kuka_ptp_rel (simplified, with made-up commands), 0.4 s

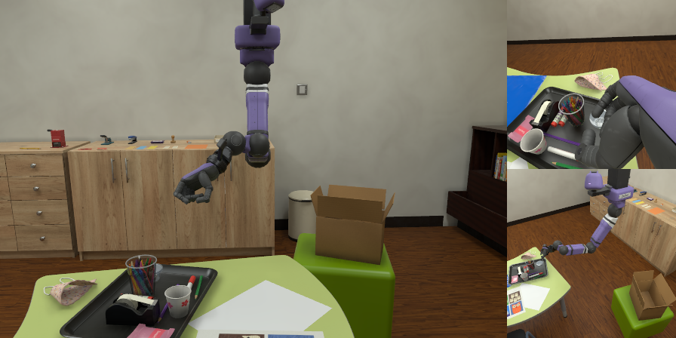R joints 3 30 84 73 -53 29, 614 -212 877, 67 0 -74, -12 -99 -10, 5, tips 17 30 104, 18 65 105, 6 36 87, -9 31 78, -19 32 71. Torso joints 209. Base. Camera 1641 -82 1187, -98 4 -20, 4 100 -1

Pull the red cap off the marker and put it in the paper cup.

PTP_REL {A1 -0.02, A2 0.21, A3 0.08, A4 0.38, A5 -0.07, A6 -0.45}
GRIP(5.4)
SET_torso({t1 -36.9})
